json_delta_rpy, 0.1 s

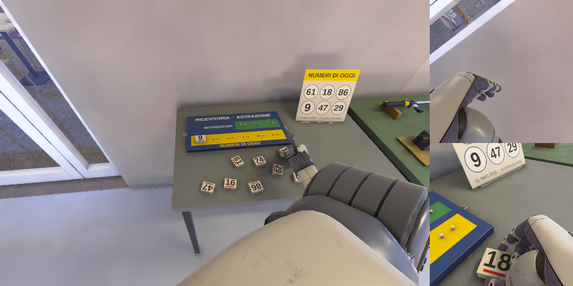R 328 -663 31, 62 -13 -77, -21 -98 0, 23, tips 15 20 125, 15 73 125, 6 43 73, -10 41 65, -21 39 59. L 528 48 593, 21 -97 11, -98 -21 -4, 96, tips 15 12 123, 21 -106 124, 4 -106 125, -13 -107 122, -28 -104 102. Base. Head -40 48. Camera 111 -50 712, 52 -43 -74, -64 -77 0

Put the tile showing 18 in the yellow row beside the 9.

{"right": {"position": {"x": 9.7, "y": 7.2, "z": 13.7}, "rotation": {"roll": 0.0, "pitch": 0.0, "yaw": 2.2}, "grip": 0.07, "thumb": {"thumb_x": 1.0, "thumb_y": 2.9, "thumb_z": -0.9}, "index": {"index_x": 0.9, "index_y": -2.4, "index_z": -0.9}}}
